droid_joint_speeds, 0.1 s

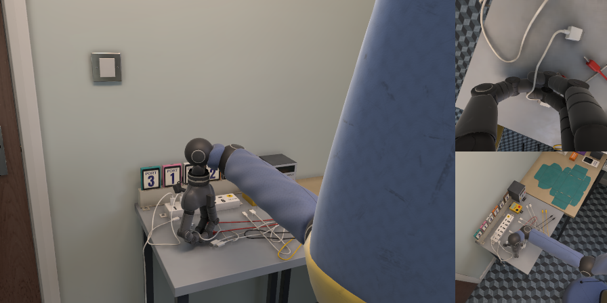R joints 23 -5 22 76 -66 -103 127, 788 -279 13, 0 1 -100, 17 -99 -1, 0, tips 0 -6 157, 15 3 159, -15 2 159. Torso joints 936. Base. Camera 48 349 602, 67 -67 -31, -70 -72 4

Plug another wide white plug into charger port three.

[-0.05, -0.03, -0.03, 0.05, 0.02, 0.00, 0.01, 1.00, 0.000, -0.023, 0.006, 0.000, 0.028, 0.005, 0.000, 0.031, 0.004, 0.000, 0.000, 0.000, 0.00]
